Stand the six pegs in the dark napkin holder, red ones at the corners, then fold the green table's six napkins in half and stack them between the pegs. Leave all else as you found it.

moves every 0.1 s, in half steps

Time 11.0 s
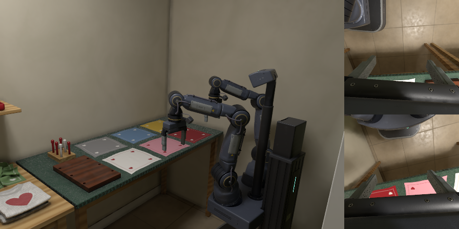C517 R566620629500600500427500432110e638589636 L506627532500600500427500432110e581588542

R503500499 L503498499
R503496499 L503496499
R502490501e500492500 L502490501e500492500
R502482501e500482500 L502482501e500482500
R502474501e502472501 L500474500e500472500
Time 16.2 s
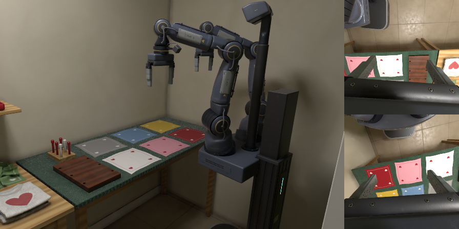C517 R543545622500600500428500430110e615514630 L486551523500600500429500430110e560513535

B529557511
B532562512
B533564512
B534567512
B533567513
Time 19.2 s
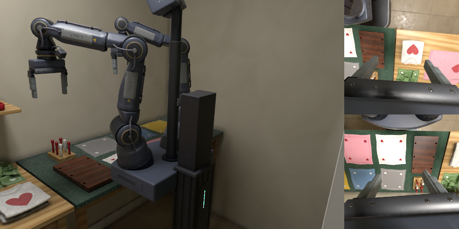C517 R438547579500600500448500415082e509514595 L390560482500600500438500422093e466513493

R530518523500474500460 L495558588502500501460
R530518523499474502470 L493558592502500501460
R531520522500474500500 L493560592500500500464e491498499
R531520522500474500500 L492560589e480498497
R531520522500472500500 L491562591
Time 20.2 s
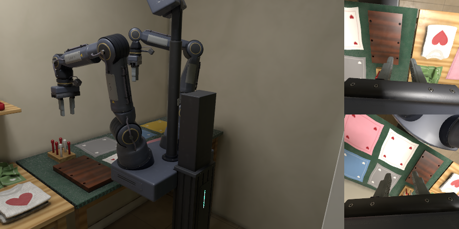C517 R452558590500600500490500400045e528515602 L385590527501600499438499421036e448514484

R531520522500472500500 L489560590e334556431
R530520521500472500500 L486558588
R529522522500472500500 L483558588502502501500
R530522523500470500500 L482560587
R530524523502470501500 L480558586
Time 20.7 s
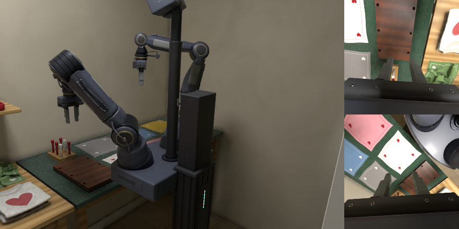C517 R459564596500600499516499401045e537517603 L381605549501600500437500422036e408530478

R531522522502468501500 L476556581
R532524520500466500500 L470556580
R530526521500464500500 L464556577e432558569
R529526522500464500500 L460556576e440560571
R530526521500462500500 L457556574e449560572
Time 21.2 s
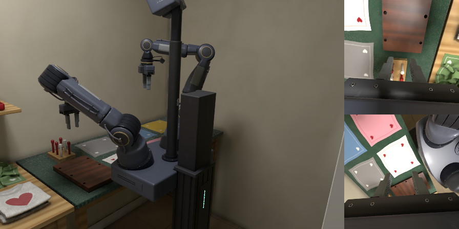C517 R467571602500600500548500412045e545520603 L372622572501600499437500422036e388545496

R528526520500462500500 L454552570e459556571
R530528521500462500500 L452552571e465558572
R528526520500464500500 L454550568e473556570
R524524517502468501500 L459546559e482552564
R522520514503472499500 L465538549e488544554
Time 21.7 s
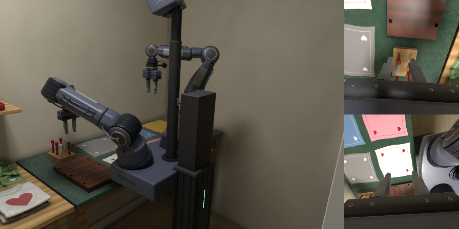C517 R473578608500600500573500431045e551523603 L361635590501600500437500422036e380559514

R516514508500480500500 L472526534
R511508505500488500500 L482516522
R505504503500494500500 L491508511
hold
L499498497
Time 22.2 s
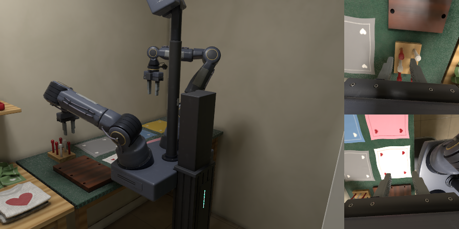C517 R475580609500600500578500438045e553523603 L357638594500600500437500422036e379564520

hold
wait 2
R504498498
R505498496 L502496497
hold
hold
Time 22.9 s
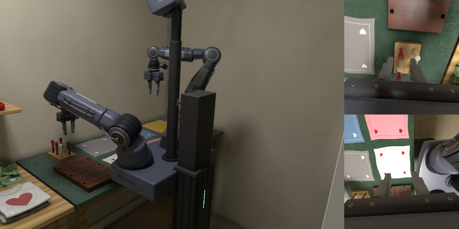C517 R475579609500600500578500438045e554524603 L357638594500600500437500422036e379564520

hold
L495512504
R501498498 L490526508
L488542512
L489550510
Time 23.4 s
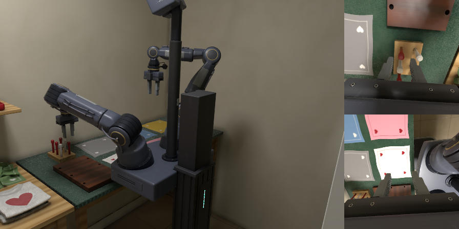C517 R475579609500600500578500438045e554524603 L355644596500600500437500422036e378567522

L493558507
L498556503e492534509
L500546500e492530505
L501532498e494522501
L501518498
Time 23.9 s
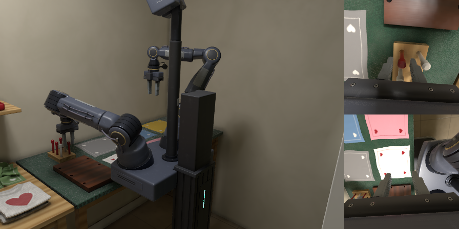C517 R475579609500600500578500438045e554524603 L355656596500600500437500422036e377575525

hold
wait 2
L501498498499498502464
hold
L501498498500500500500
hold
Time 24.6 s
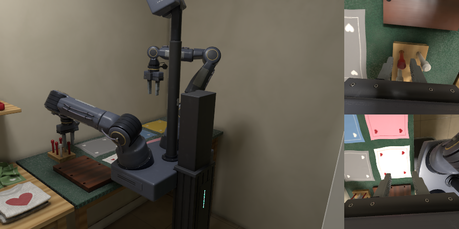C517 R475579609500600500578500438045e554524603 L355656596500600499438499421036e377575525

hold
hold
hold
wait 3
L503484499
L503468499
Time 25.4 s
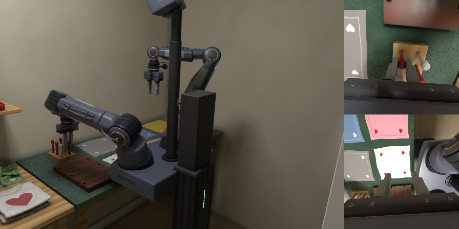C517 R475579609500600500578500438045e554524603 L354656596500600500438500422017e377574525

L503448499
L505440496
L516440489
L531450479
L551470466e505464458
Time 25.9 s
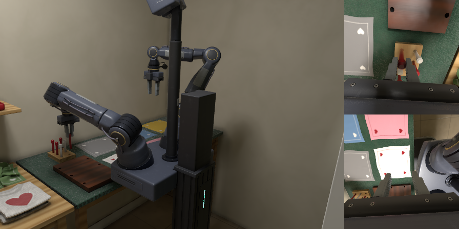C517 R475579609500600500578500438045e554524603 L359642594500600500438500422017e379566521

L567486457e503468450
L574498452
L576498453
L576500453501500498500
L577500451
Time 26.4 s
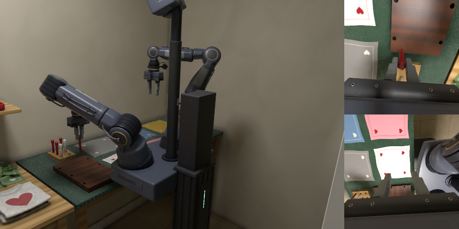C517 R475579609500600500578500438045e553524603 L377641582500600500438500422017e381556510

L576500453e514470466
L576498453e514472469
L576498453e518472471
L574498452e520472475
L574500452e521472478
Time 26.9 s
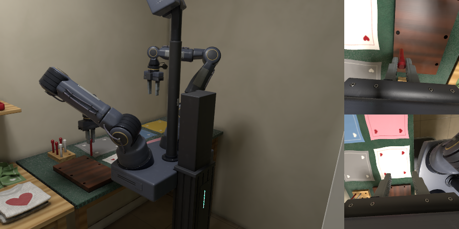C517 R475579609500600500578500438045e553524603 L397641570500600501438500422017e386548502

L576500453e521470480
L577500451e522472483
L577498451e523472486
L577498451e523472489
L576500453e523474493
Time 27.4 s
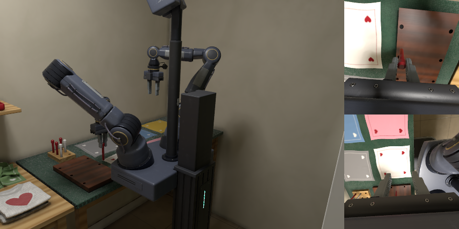C517 R475579609500600500578500438045e553523603 L416641558500600501438500422017e392540497

L570504454e520480498
L566508458e516484505
L550518468e505496515
L530528481e493508524
L514530492e484516526
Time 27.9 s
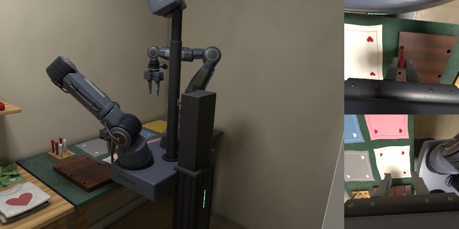C517 R475579609500600500578500438045e553523603 L428646551500600500438500422017e394537500

L507524497e485516524
L501514498e492510514
Le498504503
L501500498
hold
L501500498
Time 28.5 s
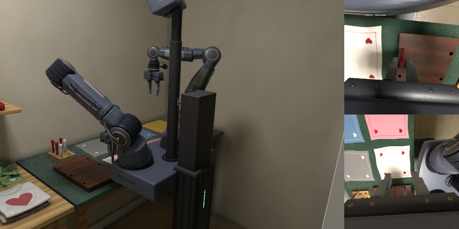C517 R475579609500600500578500438045e553523603 L429648551500600500438500422017e392540503

L498504499
L497508498
L497512498
L498510499
L500506500
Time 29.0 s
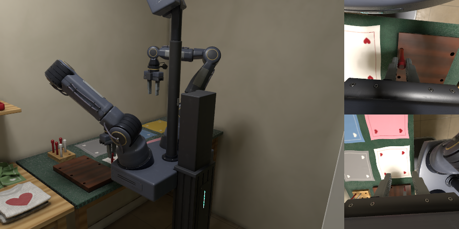C517 R475579609500600500578500438045e553523603 L428651550500600500438500422017e391541504

hold
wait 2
L501502498
L501506498
L501508498
L501510498
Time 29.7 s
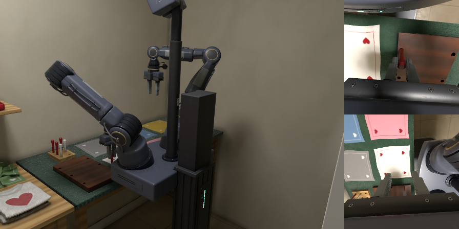C517 R475579609500600500578500438045e553523603 L428652551500600500438500422017e390542505

L501510498
L501510498
L501510498
L503510499
L503510499
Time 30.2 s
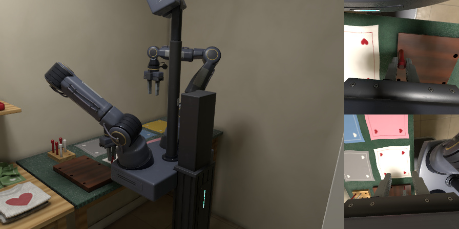C517 R475579609500600500578500438045e553523603 L428655550500600500438500422017e389544507

L501510498
L501508498
L501508498
L501500498
hold
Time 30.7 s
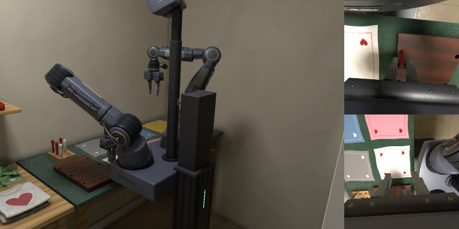C517 R475579609500600500578500438045e553523603 L428656551500600501438500422017e388545508

hold
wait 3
L501500498500500500519
hold
hold
hold
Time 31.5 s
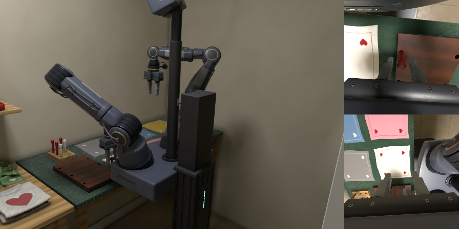C517 R475579609500600500578500438045e553523603 L428657550500600500438501422036e388545508

hold
hold
hold
L501482498
L501464498499500502500
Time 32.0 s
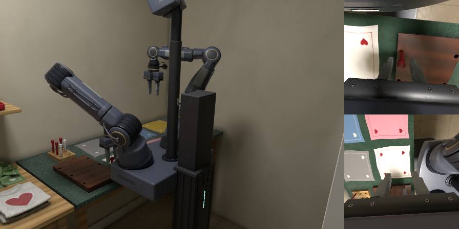C517 R475579609500600500578500438045e553523603 L428655550500600500438500422036e389544508

L501444498
L499432502
L483434508
L464444516e520482452
L442470525e497506470
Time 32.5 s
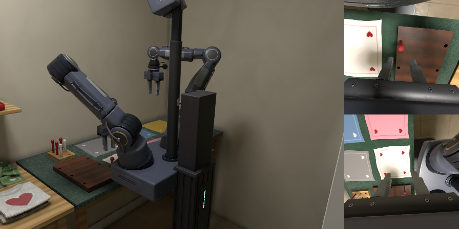C517 R475579609500600500578500438045e553523603 L423640553499600500438500422036e397535496

L422486534e481520486
L413498538e472528499
L409498540e472530504
L409500540e471530508
L412500540e473532514
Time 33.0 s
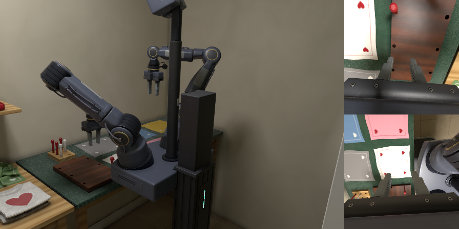C517 R475579609500600500578500438045e553524603 L400639563500600500438500422036e391542495

L412500540e472532515
L412498540e472534518
L413498538e475534522
L412498540e477534526
L409498540e477536530
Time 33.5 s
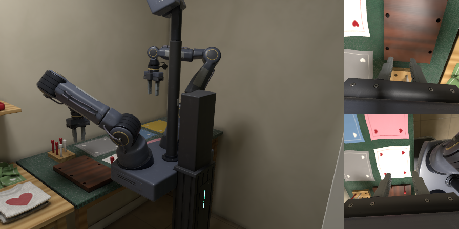C517 R475579609500600500578500438045e553524603 L379639572500600500438500422036e384550500

L412498540e477536533
L412498540e480538537
L412500540e481542542
L415502539e483542546
L420508535e485544547
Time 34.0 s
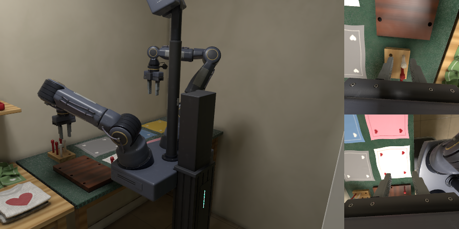C517 R475579609500600500578500438045e554523603 L354639583500600500438500422036e379561510

L438528528e486546541
L461550518
L483560508
L496560502
L501548498
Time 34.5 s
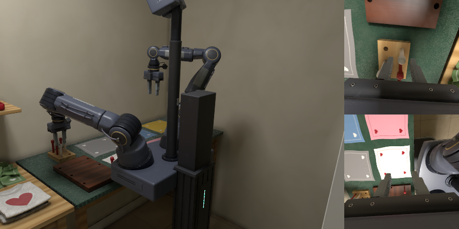C517 R475579609500600500578500438045e554523603 L347651587500600500438500422036e376571517

L501534498
L501516498
hold
hold
L503498499
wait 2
L501498498500500500464
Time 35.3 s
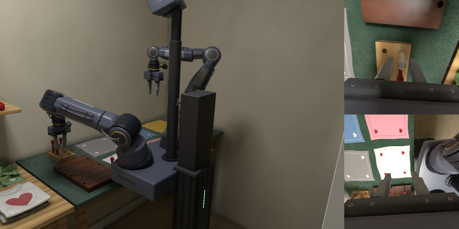C517 R475579609500600500578500438045e554523603 L347656587500600500438500422036e375573517

hold
hold
hold
hold
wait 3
L503486499
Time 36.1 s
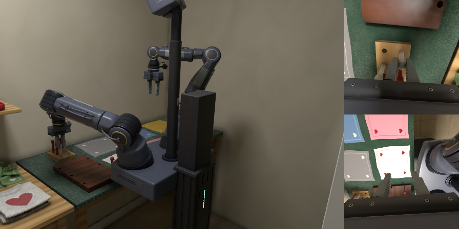C517 R475579609500600500578500438045e554523603 L347656586500600500438500422017e375573517

L503470499
L503452499e505482491
L504442498
L516442493
L531448491
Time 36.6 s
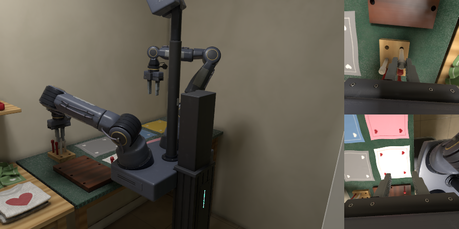C517 R475579609500600500578500438045e554524603 L348645586499600500438500422017e377567515

L553468483
L566486477
L575498473e509472466
L580498474e508474468
L581498472
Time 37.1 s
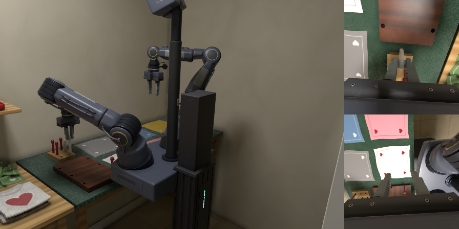C517 R475579609500600500578500438045e554524603 L364641581499600500438499422017e380558508

L581498472
L578500473
L580500474
L581498475e514478485
L582498473
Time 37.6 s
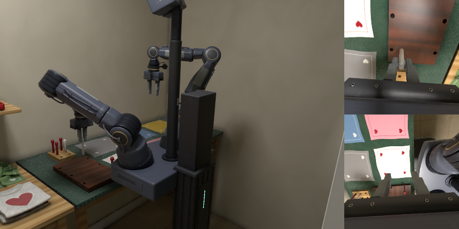C517 R475579609500600500578500438045e553523603 L385641575499600500438499422017e384550503

L581498472
L578500473
L571506476
L562514479
L543526487e494508510
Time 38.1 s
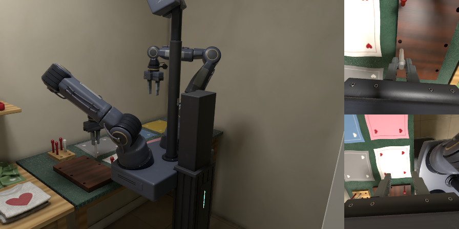C517 R475579609500600500578500438045e553523603 L403642569499600500438499422017e388545503

L524534491
L510532495
L504524498
L503514499
hold
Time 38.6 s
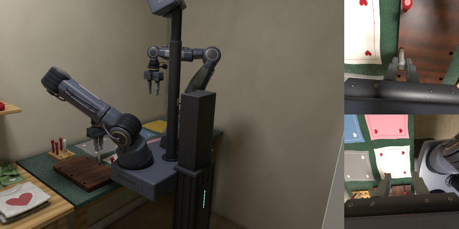C517 R475579609500600500578500438045e553523603 L406649568500600500438500422017e386548506

hold
hold
L501502498
L501506498
L501508498
L501508498
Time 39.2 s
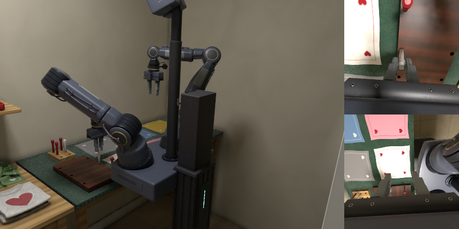C517 R475579609500600500578500438045e553523603 L406651568500600500438500422017e385549506

L503510499
L503510499
L501510498
L501508498
L501510498
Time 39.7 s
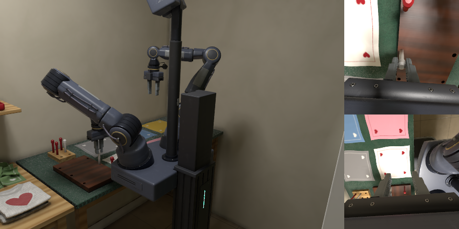C517 R475579609500600500578500438045e553523603 L407654568500600500438500422017e384550508

L501510498
L501510498
L501508498
L501508498
L501510498
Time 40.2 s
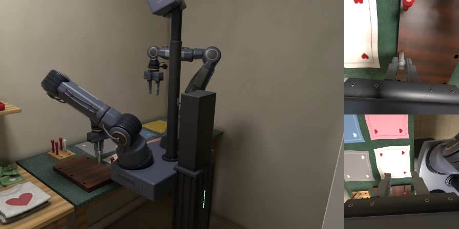C517 R475579609500600500578500438045e553523603 L406656568500600500438500422017e384551509

L501498498
hold
hold
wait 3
L501500498500500500519
hold
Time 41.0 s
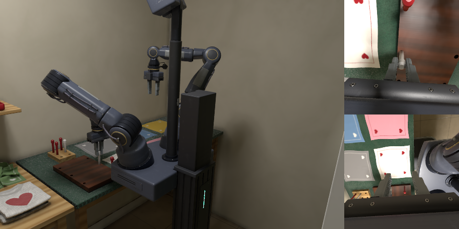C517 R475579609500600500578500438045e553523603 L406656568500600500438500422017e384551509

hold
hold
hold
hold
hold
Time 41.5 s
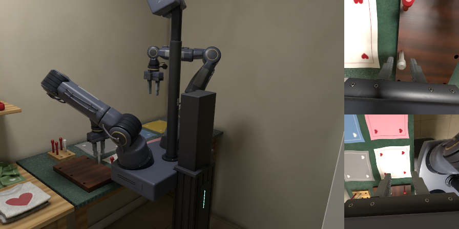C517 R475579609500600500578500438045e553523603 L406656567500600500438500422036e384551509

hold
L503484499
L503466499
L500446500
L497436501
